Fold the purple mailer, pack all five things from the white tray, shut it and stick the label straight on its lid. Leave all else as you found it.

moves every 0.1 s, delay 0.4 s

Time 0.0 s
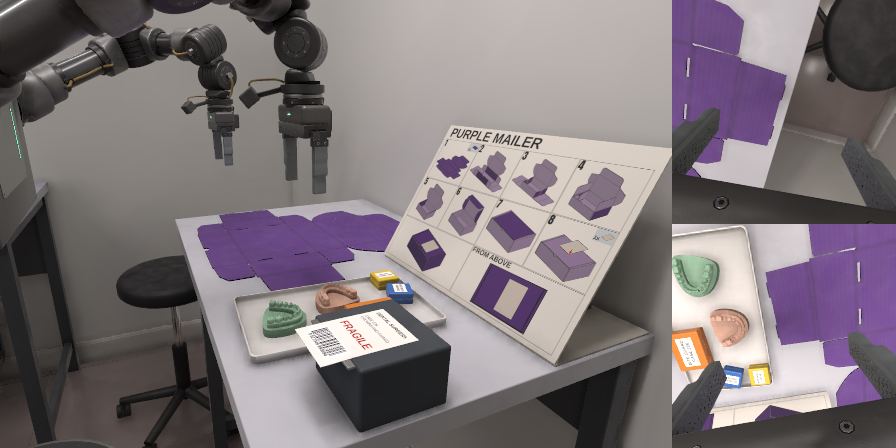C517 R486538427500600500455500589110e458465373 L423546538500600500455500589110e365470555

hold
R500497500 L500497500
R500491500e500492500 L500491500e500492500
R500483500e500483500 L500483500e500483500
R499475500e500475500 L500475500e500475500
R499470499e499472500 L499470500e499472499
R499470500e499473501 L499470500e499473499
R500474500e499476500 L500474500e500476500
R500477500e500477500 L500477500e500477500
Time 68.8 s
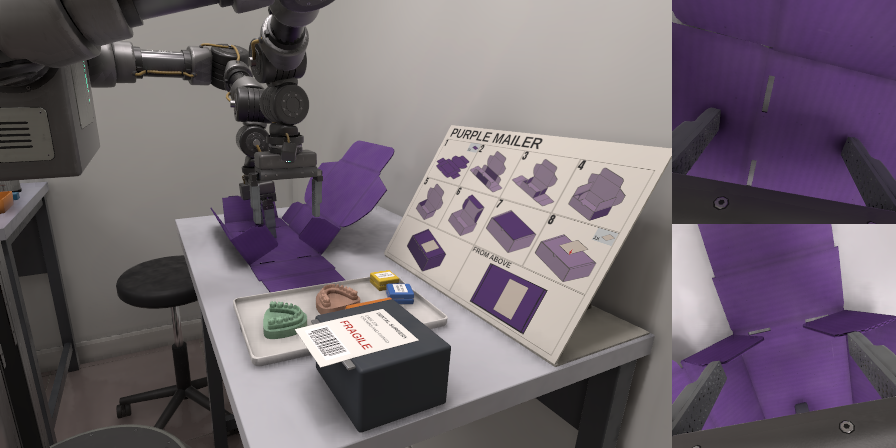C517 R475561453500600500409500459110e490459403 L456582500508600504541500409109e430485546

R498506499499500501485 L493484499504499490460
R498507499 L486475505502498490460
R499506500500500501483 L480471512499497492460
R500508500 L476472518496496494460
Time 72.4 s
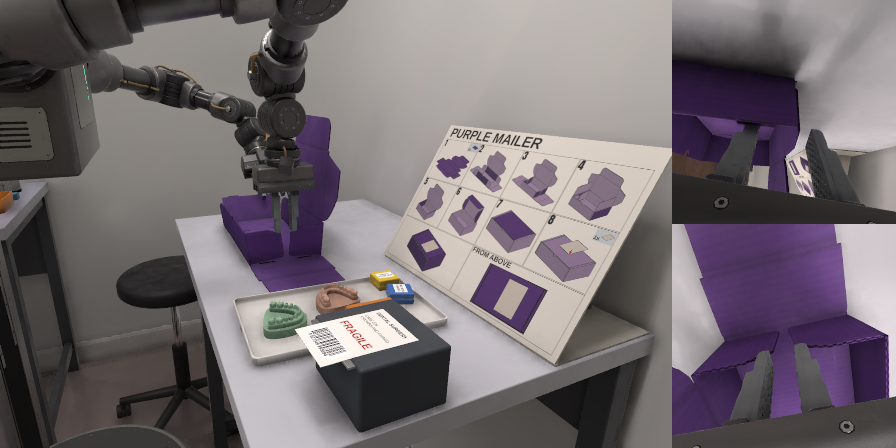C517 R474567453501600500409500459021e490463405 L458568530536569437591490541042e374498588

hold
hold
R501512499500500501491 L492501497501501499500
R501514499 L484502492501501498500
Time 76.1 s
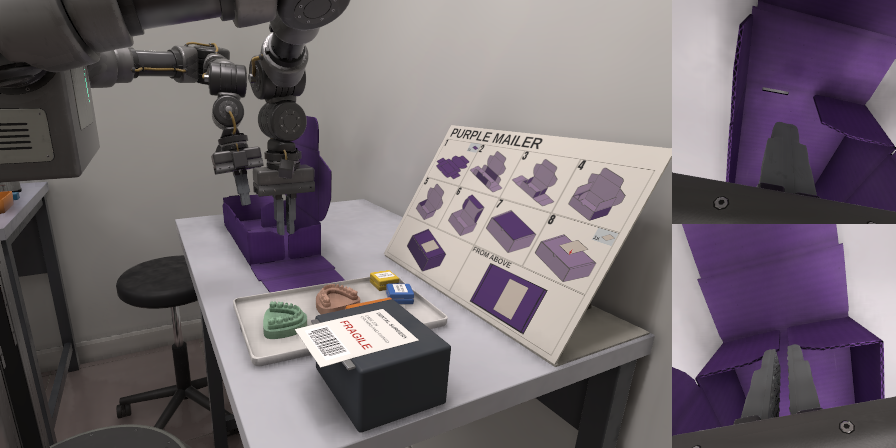C517 R474568453500600500409500459009e490465405 L444565501516597480591493540000e410482569

L466522488494500507500e489518506
L482535483
L498540485
L514529496501500499500
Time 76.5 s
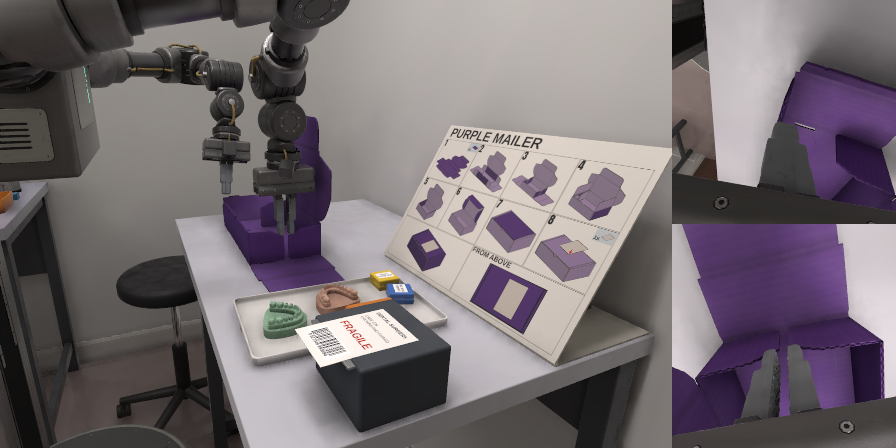C517 R474568453500600500409500459009e490465405 L428561511499593464590516540000e392483582

L526513507502500496500
L537501514504500490500
L543499513506499486500
L544498504507499484500
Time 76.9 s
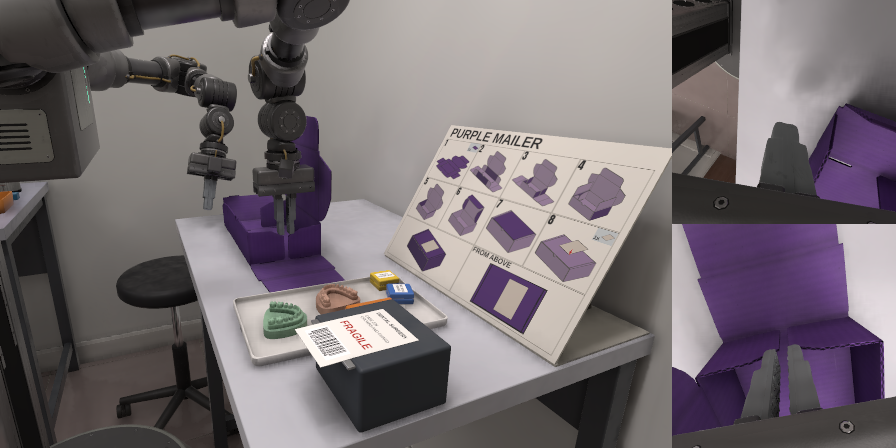C517 R474568453500600500409500459009e490465405 L420572506493591459589524539000e391492582

L541498493507500485500e520496489
L536498482505500489500
L529498475
L519499470500500500500
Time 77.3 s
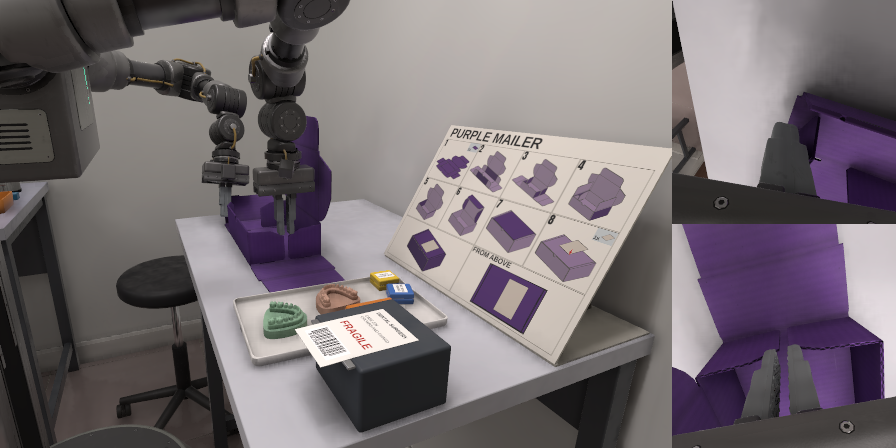C517 R474568453500600500409500459009e490465405 L431575509503593464591513540000e394493580

L511500468499500503500
L503500469497500505500
L496500471496500507500
L491501477497500507500
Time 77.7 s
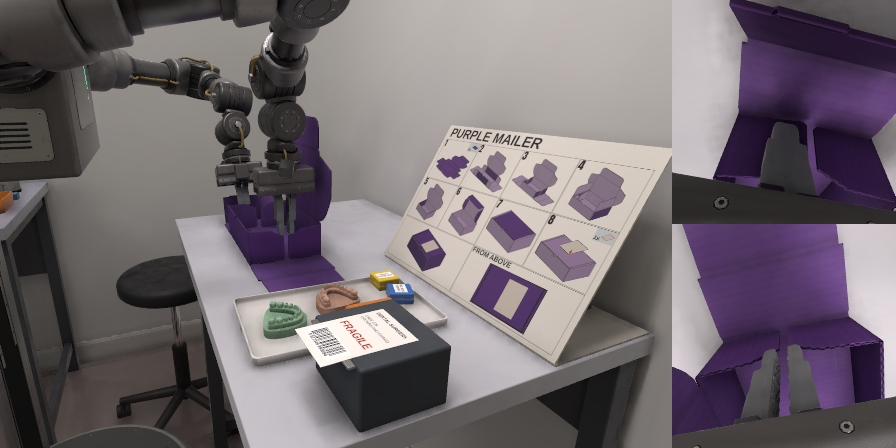C517 R474568453500600500409500459009e490465405 L445574504517594470591497540000e403493575

L490501483498500506500
L492501490
hold
hold
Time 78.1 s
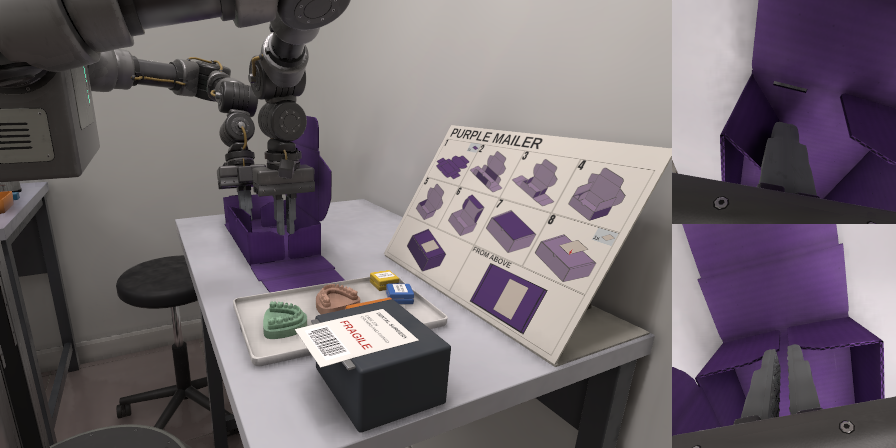C517 R474568453500600500409500459009e490465405 L446574492511594467592503540000e412494568

L500501499
hold
hold
L509498505504500497500
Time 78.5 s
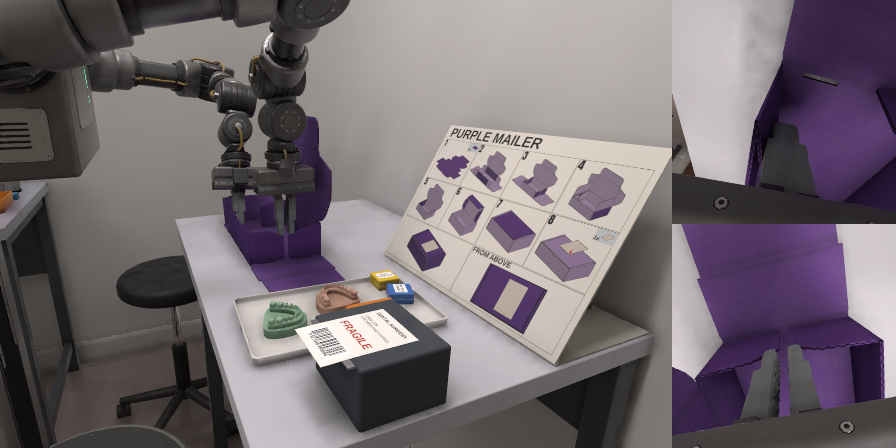C517 R474568453500600499409500459010e490464405 L443574488507594466591508540000e414495565

L518495510509500494500
L526493514512500491500
L525492513512501492500e514478488
L517485512510507493500e510474492
L508475509508514494500e504471496
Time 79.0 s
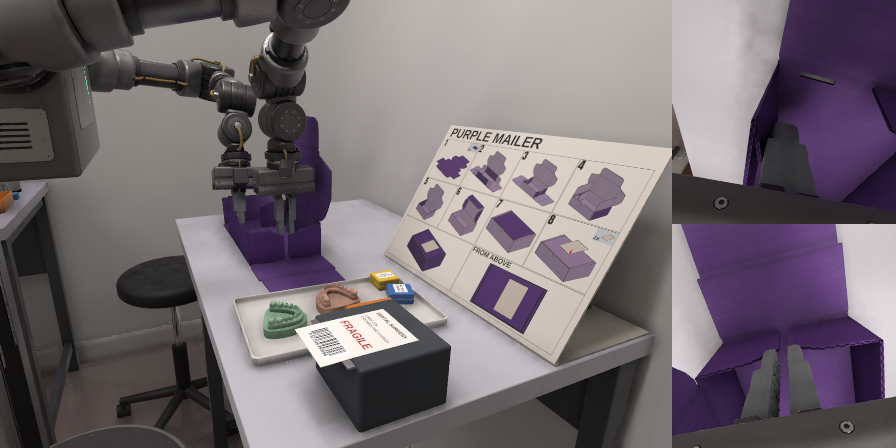C517 R474568453500600499409500459009e490464405 L445574489509594469591505541000e415494565

L501471510507519495500
L498471513506520496500
L497474518506519496500
L495476522506519496500
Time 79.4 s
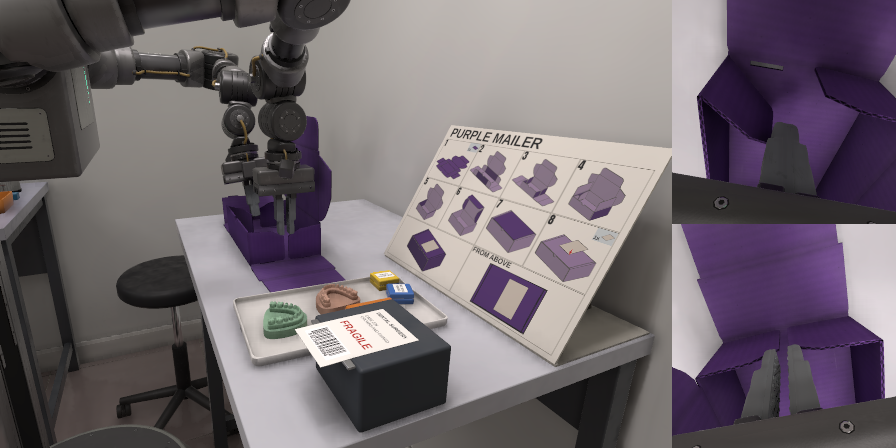C517 R474568453500600500409500459009e490464405 L452569493518597481593490535000e419486560

L493482527506519496500
L491486530505520496500
L490491532505520496500
L490494533506520496500
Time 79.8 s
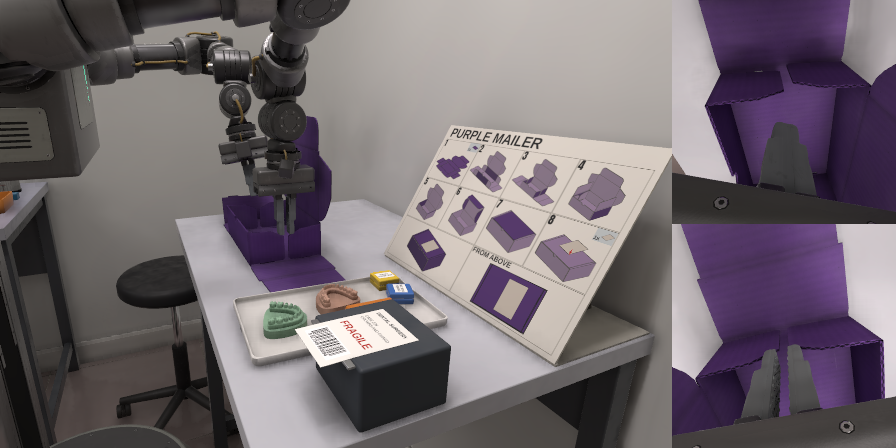C517 R474568453500600500409500459009e490464405 L451558498519597485598482510000e417476563

L489497533506519496500
L490499533506519496500
L490501533506519496500e468500520
L490502532506520496500e468500518
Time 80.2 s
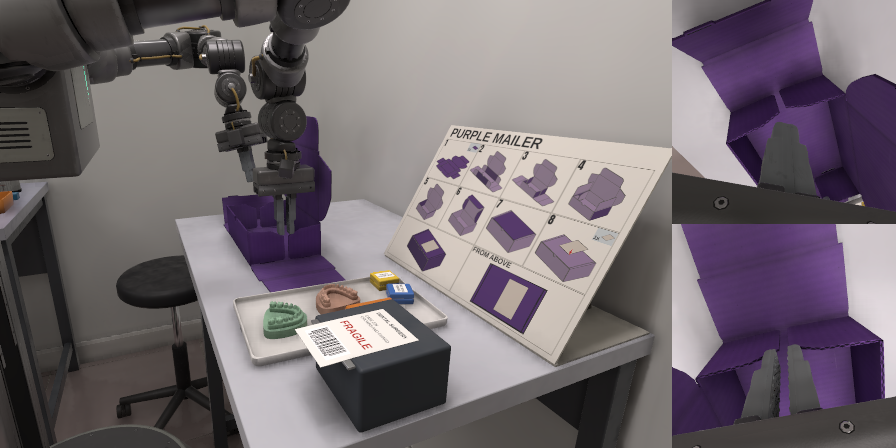C517 R474568453500600500409500459009e490464405 L447553510521597486596476482000e408472571

L490504532506520496500
L490505531506519496500
L490509530506519496500
L491512527506519496500
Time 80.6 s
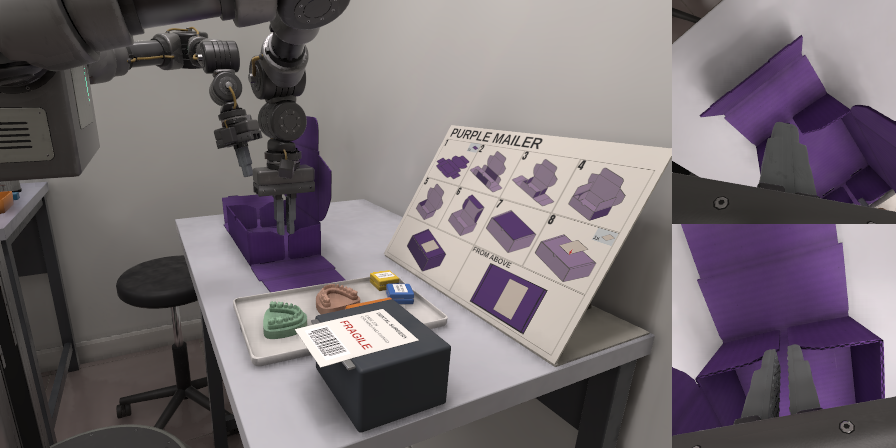C517 R474568453500600500409500459009e490464405 L443552522524596488586474457000e396472579

L493518522506520496500
L496522516506519496500
L499526510506519495500
L502527504506519495500
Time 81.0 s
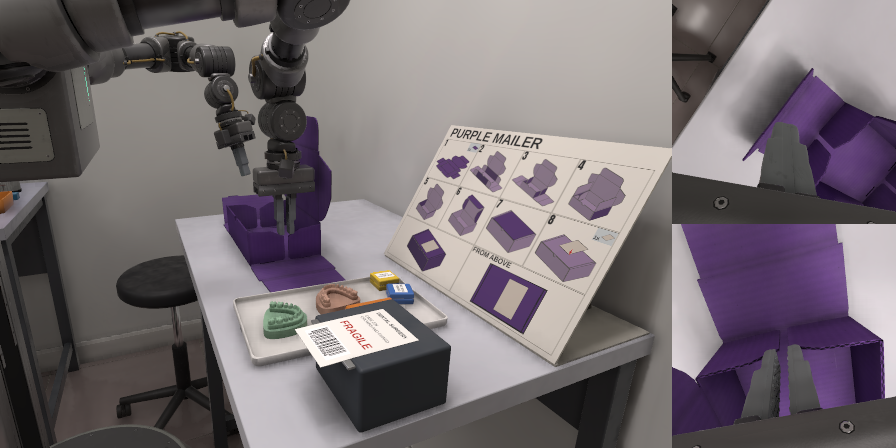C517 R474568453500600500409500459009e490465405 L439554534526596489571473434000e384474585

L504526500505518496500
L506524497504515497500
L506522495e507512497
L506520495501503499500e509509496
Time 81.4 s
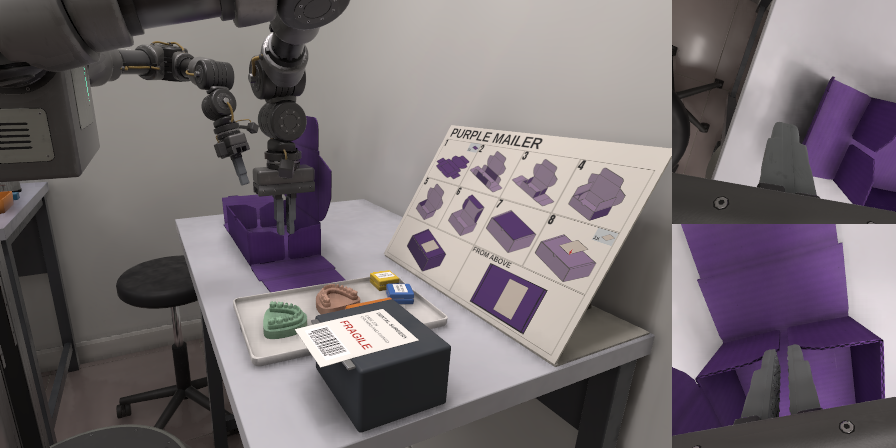C517 R474568453500600500409500459009e490465405 L437562539529595489550475417000e376480588

L505512497
L503506499
L502501500500500500500
hold
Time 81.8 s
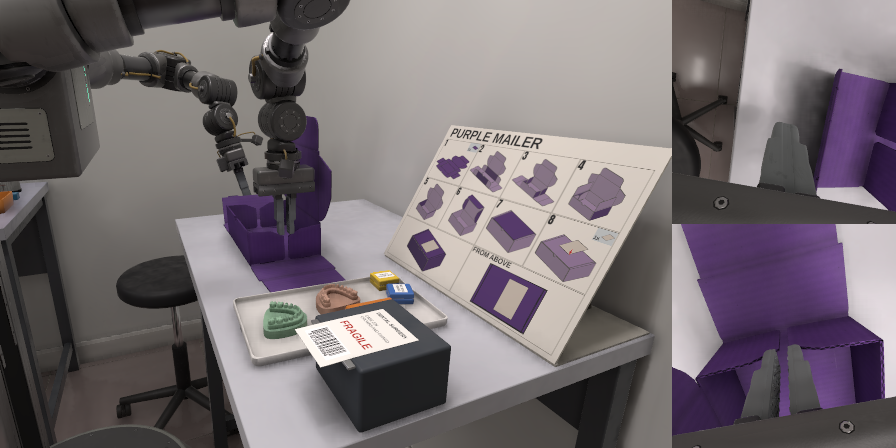C517 R474568453500600500409500459009e490465405 L438571538531595489535478409000e377486588

hold
hold
L504496490
L507492482499500500500
L509493479494501498500
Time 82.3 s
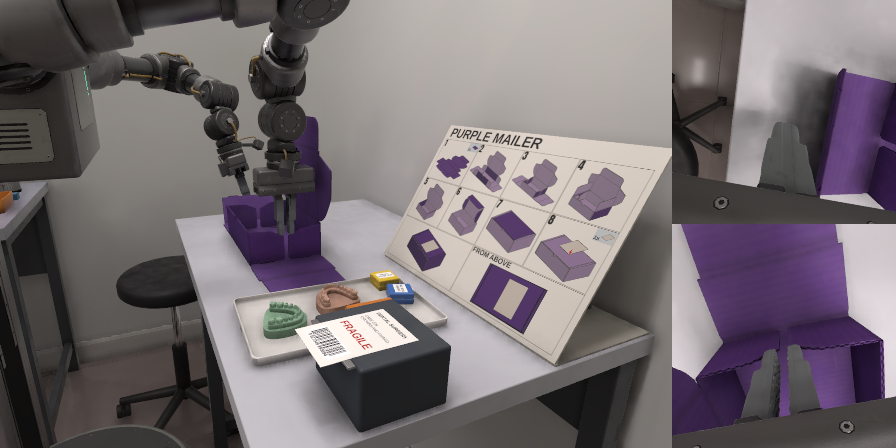C517 R474568453500600500409500459009e490465405 L439574537531595489534478409000e379488587

L510497483489503495500
L509500486486503494500
R500509500500500500500 L509500486487503494500
L507509488493502497500
L504518493500500500500
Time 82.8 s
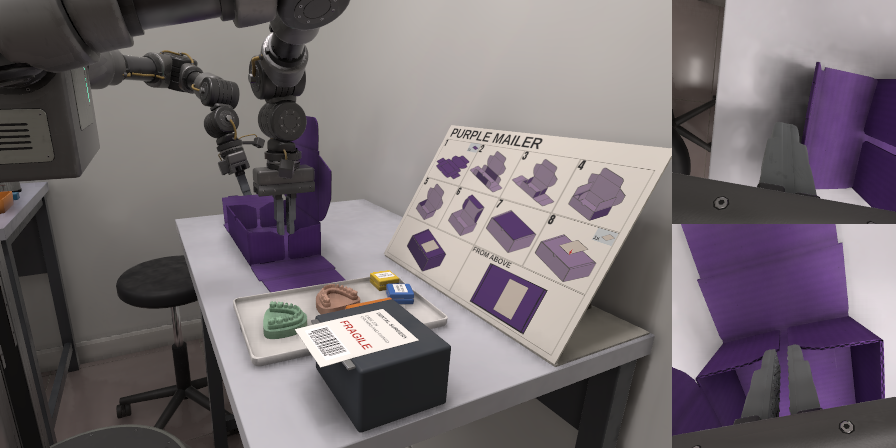C517 R474568453500600500409500459009e490465405 L441571532532594487534476409000e382487586

L502521498505499502500
L502515500506498503514
L502500499503499502509
L503485497500500500528
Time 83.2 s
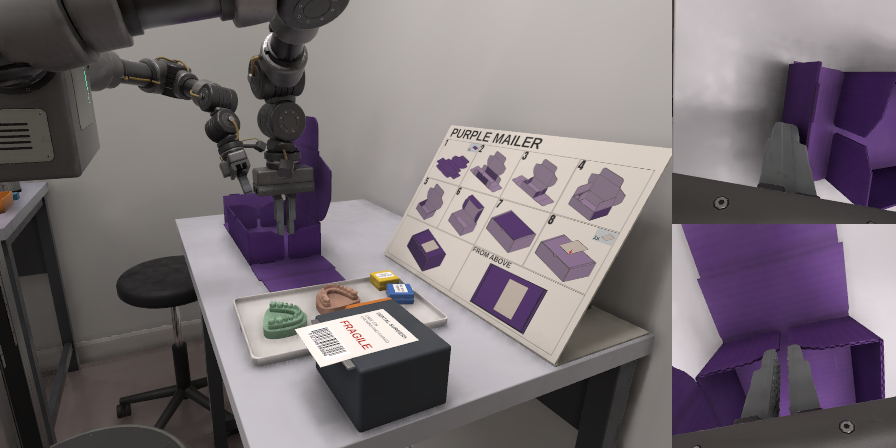C517 R474568454501600500409500459009e490465405 L443572527537589472528460413000e376492588

L506476495497501497500
L509475494495502495534
L514480493494502493500e491493504
L517485490494503490519e491499503
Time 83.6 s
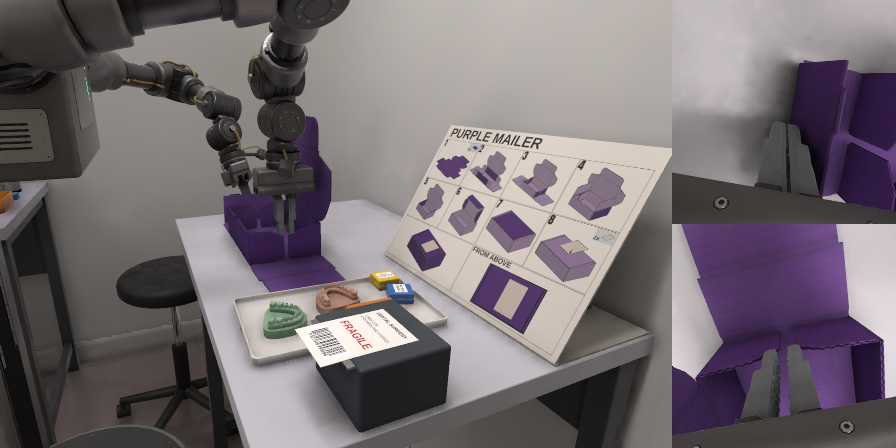C517 R474568454501600500409500459009e490465405 L444577526535591477531466411007e382494586

L521489485494504487500e492509502
L522492480495504485503
L524492477497503485500
L524492473501502487500
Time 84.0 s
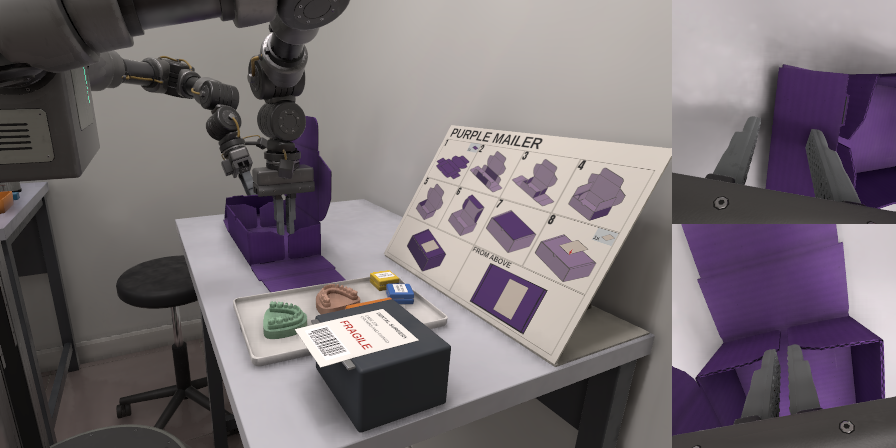C517 R474568454501600500409501459009e490465405 L447568524539587472527460413046e379491587

L523495467506499493500
L520500463511495499500
L515507469513492503500
L508512479515491505494e570480458
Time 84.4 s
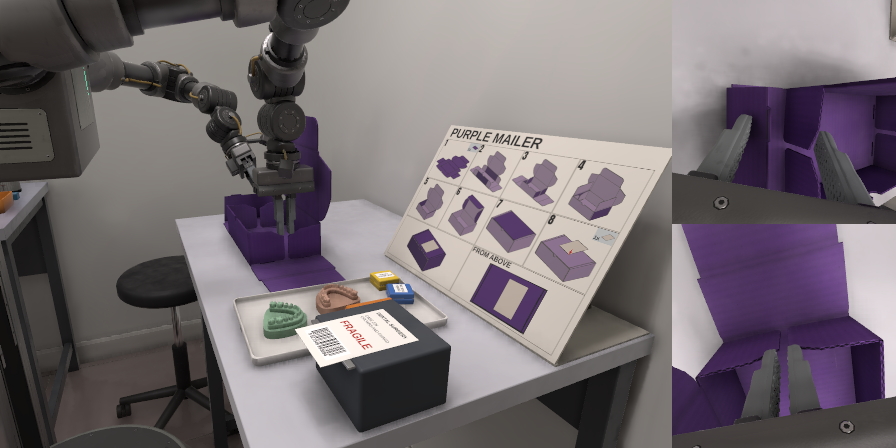C517 R474568454501600500409501459009e490465405 L454564517553577465515451414057e378495587

L502516491515491507500e562478456
L499516498515491507481e556478453
L497518503515491507500e549481451
L497518505515491507487e548478447
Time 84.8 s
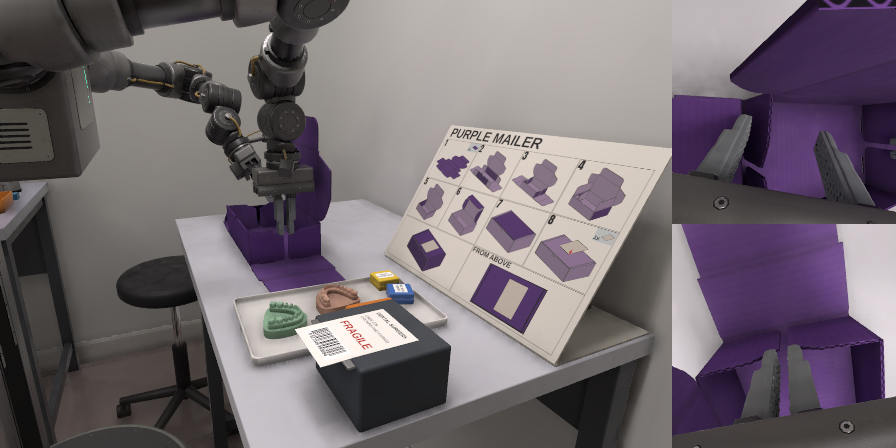C517 R474568454501600500409500459009e490465405 L461564505558578476516460410057e397495578

L497516507514491507500e541477448
L496514508513492506485e533479451
L497507509510494504500e523482463
L497506508507496503487e514486474
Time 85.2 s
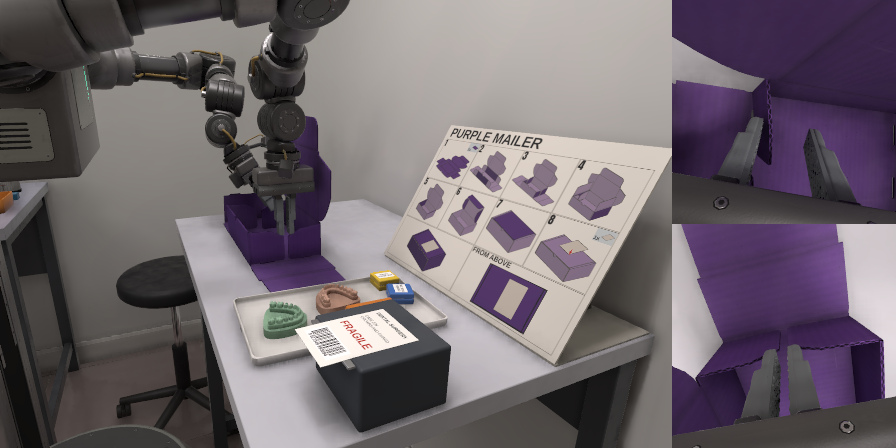C517 R474568454501600500409500459009e490465405 L461570502553585497529479407038e418487562

L498503507
L499502502
L499502503
L499501503
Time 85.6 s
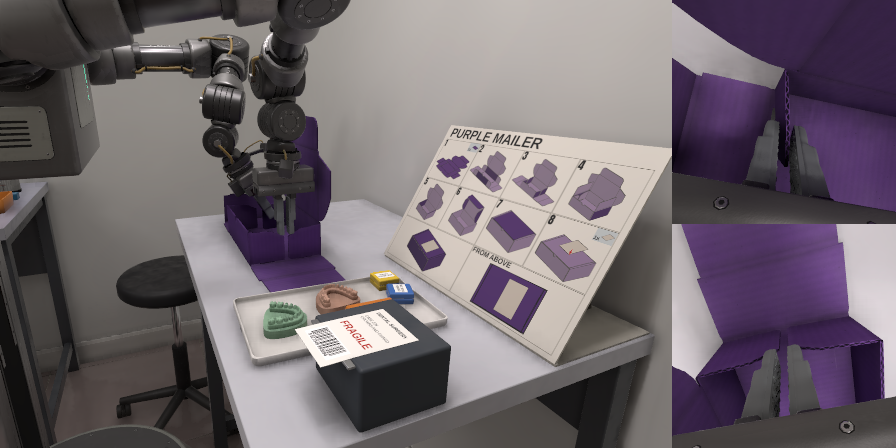C517 R474568453501600500409500459009e490464406 L459574504546587516539496408010e431480544

L499501503
hold
hold
L501501500500500500500
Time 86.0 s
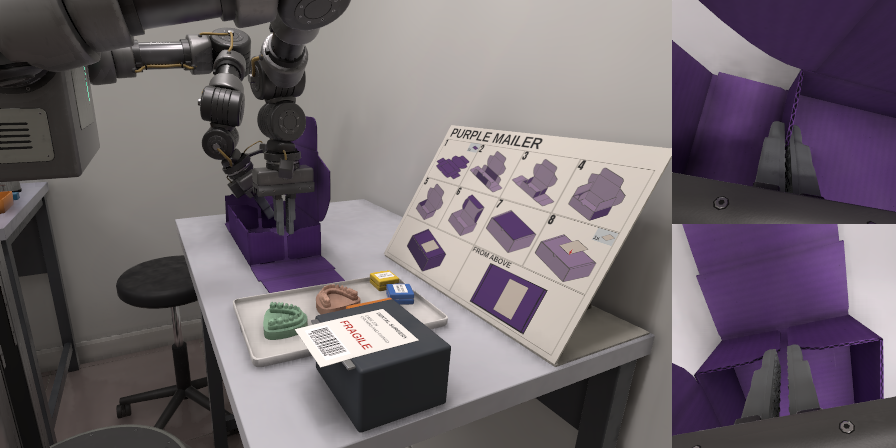C517 R474568453500600500409500459009e490465405 L459574506545587520541500409002e432477541

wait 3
L501501501500500500522
hold
hold
R501509499
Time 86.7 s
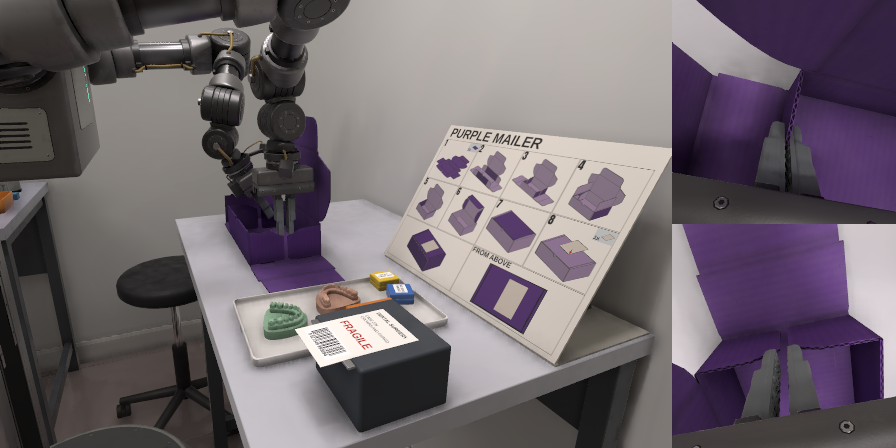C517 R474568454500600500409500459009e490465405 L459574506545587520540500408002e432477542

L497493499500499501500
L488476495e503466486
L480460495498500501476e498448485
L478453503496501502500e483443507
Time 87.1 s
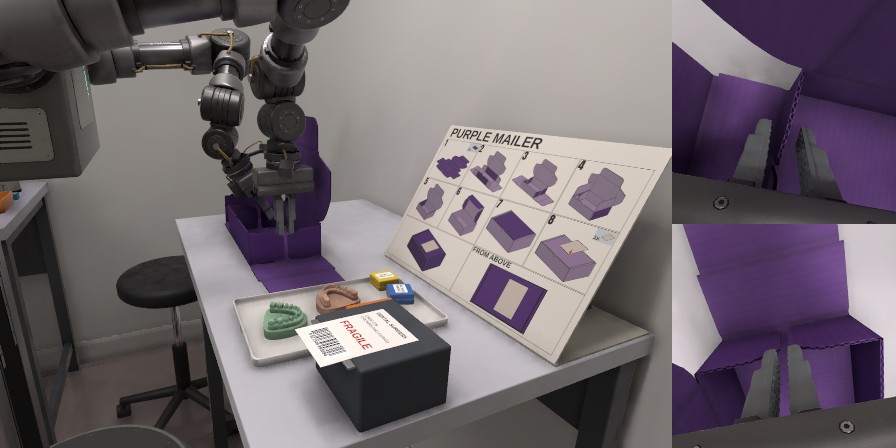C517 R474568454500600500409500459009e490465405 L459574507545587520540500408024e432477542

L479455514494501503500e467455534
L480461527493501504500e453467555
L479470537493502504500e442480565
L479481545493502505500
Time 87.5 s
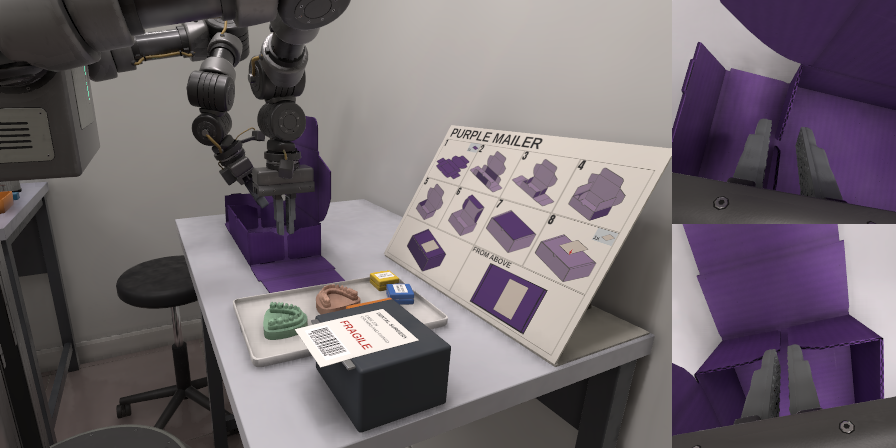C517 R474568453500600500409500459009e490464405 L453564505544588519540499408024e432467538

L480493549492502504500
L481504551492502504500
L483515547492502504500
L487527538493502504500
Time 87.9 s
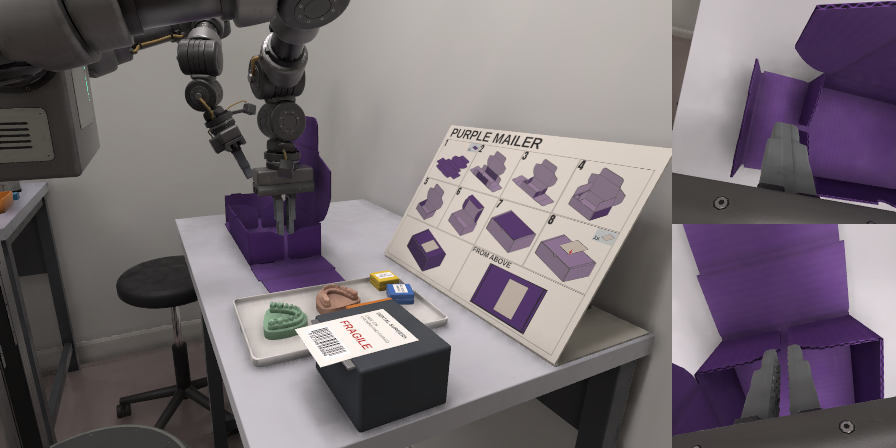C517 R474568454501600500409500459009e490464405 L445550516541591510539493408000e417453555

L492536527493502504500e460535524
L498542514493502504500e482532512
L504542504494501503500
L508539495495501502500
